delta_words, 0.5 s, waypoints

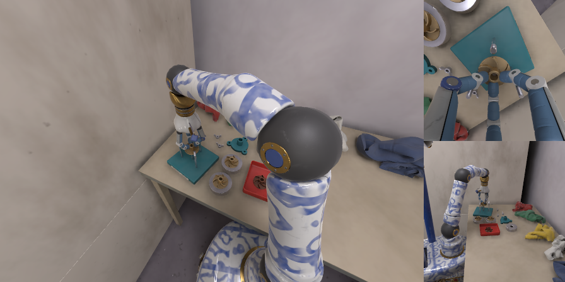R -81 442 399, 0 100 1, -98 0 18, 12, tips 0 -18 146, 16 8 145, -6 2 144. Base. Camera 553, 0 73 68, 100 0 0

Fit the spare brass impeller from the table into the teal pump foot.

R left 1 down 27 close 12t501512494i490488492m502498499
